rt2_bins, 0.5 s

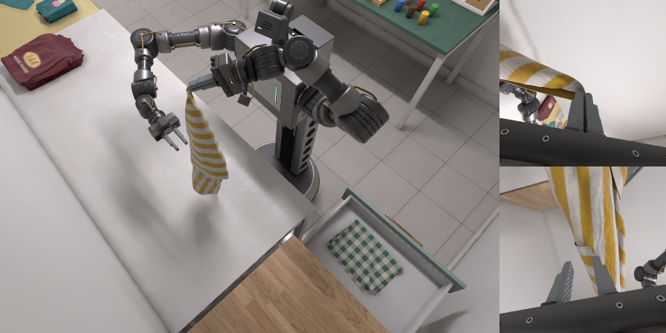R 550 11 1167, -4 99 -15, -100 -4 0, 30. L 488 123 1524, 77 -56 -30, 24 -17 95, 2. Base. Camera 757 710 2197, -29 -39 -88, -77 64 -3

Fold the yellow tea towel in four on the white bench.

0 119 132 126 130 127 120 186 128 128 128 128 128 128 255 128 128 128
